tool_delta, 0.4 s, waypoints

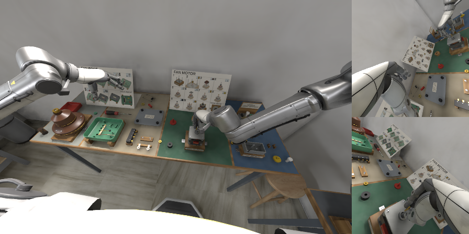R 116 516 378, -2 100 5, -38 -6 92, 6, tips 16 36 134, 25 56 135, 7 62 135, -11 46 60. L -317 344 453, -4 96 27, -77 14 -62, 104, tips 9 10 133, 25 -112 135, 7 -113 135, -11 -113 131. Base. Head 7 49. Camera 683, 0 75 66, 100 0 0

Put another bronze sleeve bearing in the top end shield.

R500498519500500500494t496510497i500499500m500492496r500499500 L500500500500500500500t500500500m500500500 B500500500
